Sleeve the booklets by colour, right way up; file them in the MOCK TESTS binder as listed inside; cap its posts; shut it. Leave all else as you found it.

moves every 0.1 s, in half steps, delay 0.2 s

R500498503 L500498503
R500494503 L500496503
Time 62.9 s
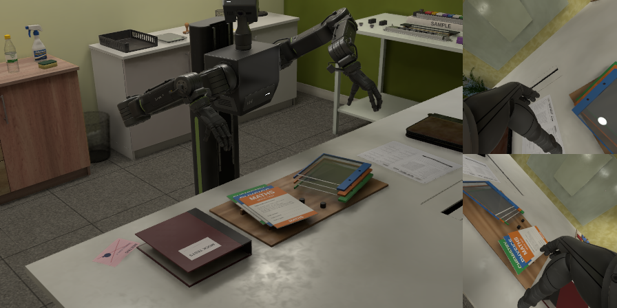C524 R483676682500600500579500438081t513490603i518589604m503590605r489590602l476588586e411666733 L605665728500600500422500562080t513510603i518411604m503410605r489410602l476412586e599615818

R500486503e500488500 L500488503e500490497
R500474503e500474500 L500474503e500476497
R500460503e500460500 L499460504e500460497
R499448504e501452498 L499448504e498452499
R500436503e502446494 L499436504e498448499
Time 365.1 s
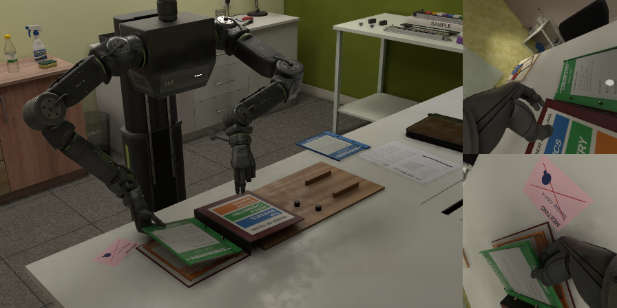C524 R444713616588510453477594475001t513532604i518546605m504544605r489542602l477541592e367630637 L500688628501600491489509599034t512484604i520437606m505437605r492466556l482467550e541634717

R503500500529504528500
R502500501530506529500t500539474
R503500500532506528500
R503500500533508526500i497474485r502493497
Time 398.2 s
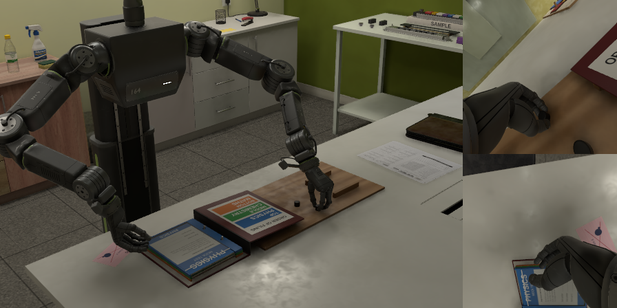C524 R440698573592538487463593505018t512524605i518554605m504555605r489555602l477557592e349640619 L560719654500600500435500576011t512475604i520451606m505450605r492467552l482467547e534641739

L499462502t501490497i499506498r500500498l500499498e510478506
L499428502r500500498e519460514
L496404499r500499498
L487404494t501489497i498507498m500505499l500499499
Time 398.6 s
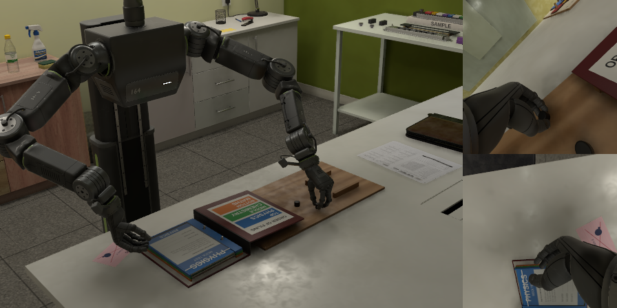C524 R440698573592538487463593505018t512524605i518554605m504555605r489555602l477557592e349640619 L560716654500600500435500576011t512474604i520451605m505450605r492467549l482466544e534640739

L468420482500502500500
L447442470500504500500m500505498r500499499l500499499
L426468454500508500500i499507497
L408484441500510500500
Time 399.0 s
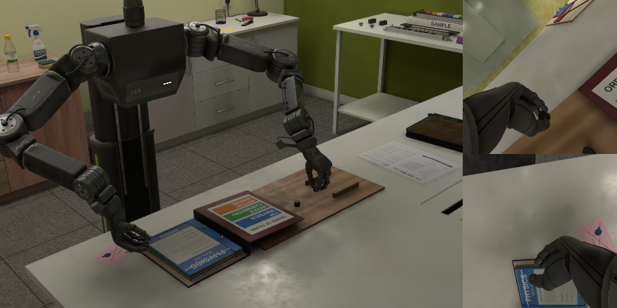C524 R440698573592538487463593505018t512524605i518554605m504555605r489555602l477557592e349640619 L557700652500600500435500576011t512474604i520451606m505450605r492466548l482465543e537633742

L396494436500510500500e485512434
L390498434500510500500t502488497r499499499e481512428
L390498434500512500500
L392500432500512500500
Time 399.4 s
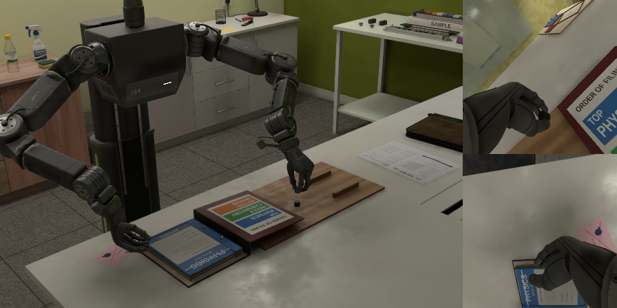C524 R440698573592538487463593505018t512524605i518554605m504555605r489555602l477557592e349640619 L541697641500600500439500580010t512474604i520452605m505450605r492465547l482465543e536634735

L390500434499512502500
L392498432499510502500e460514421
L392498432499510502500e455512418
L392498432500510500500e449510416
